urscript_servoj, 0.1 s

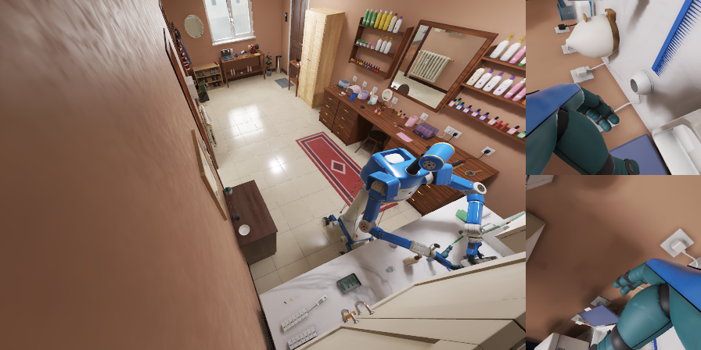R joints 27 24 -8 107 -111 56 -104, 603 -31 346, -2 100 -1, 95 2 -32, 96, tips 15 -12 123, 21 106 124, 4 106 125. L joints 38 68 -55 107 22 -34 -11, 651 271 149, 71 39 -58, -41 90 10, 53, tips 15 -13 124, 21 -81 125, 4 -81 125. Torso joints 774. Base. Camera 633 -1182 1570, -63 10 -77, 22 97 -6
servoj([0.4701, 0.4106, -0.1372, 1.8718, -1.9339, 0.9693, -1.8147]) # right
rq_move(0) # right
set_thumb([0.015, -0.012, 0.123]) # right
set_index([0.021, 0.106, 0.124]) # right
set_middle([0.004, 0.106, 0.125]) # right
servoj([0.6696, 1.1795, -0.9556, 1.8684, 0.3823, -0.5887, -0.1980]) # left
rq_move(114) # left
set_thumb([0.015, -0.013, 0.124]) # left
set_index([0.021, -0.081, 0.125]) # left
set_middle([0.004, -0.081, 0.125]) # left
set_torso([0.774])
set_base([0.000, 0.000, 0.0000])

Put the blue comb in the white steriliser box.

servoj([0.4695, 0.4110, -0.1370, 1.8734, -1.9331, 0.9699, -1.8148]) # right
servoj([0.9226, 1.1821, -1.1962, 1.7451, 0.9740, -0.5275, -0.4756]) # left
set_thumb([0.015, -0.013, 0.125]) # left
set_base([0.000, 0.000, -0.0001])
